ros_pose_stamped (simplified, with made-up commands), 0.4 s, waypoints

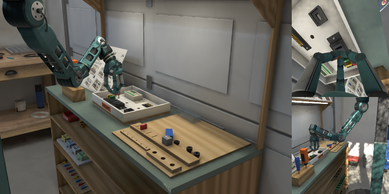R 498 190 945, 4 -1 -100, -48 87 -3, 3, tips 0 -10 151, 7 4 150, -11 6 151. Base. Camera -148 -1057 1389, 52 79 -32, 83 -56 -1
pose: {position: {x: 0.4978, y: 0.1904, z: 0.9448}, orientation: {x: -0.250, y: 0.968, z: -0.012, w: 0.019}}
gripper: {position: 0.0034}
thumb: {thumb_x: 0.0000, thumb_y: -0.0098, thumb_z: 0.1515}
index: {index_x: 0.0066, index_y: 0.0038, index_z: 0.1503}
middle: {middle_x: -0.0108, middle_y: 0.0063, middle_z: 0.1513}
base: {forward: 0.0000, left: 0.0000, turn_left: 0.000}

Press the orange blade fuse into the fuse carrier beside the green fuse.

pose: {position: {x: 0.5009, y: 0.2203, z: 0.9254}, orientation: {x: -0.246, y: 0.969, z: -0.009, w: 0.022}}
gripper: {position: 0.0107}
thumb: {thumb_x: -0.0010, thumb_y: 0.0102, thumb_z: 0.1395}
index: {index_x: -0.0124, index_y: -0.0062, index_z: 0.1373}
middle: {middle_x: 0.0122, middle_y: -0.0117, middle_z: 0.1323}
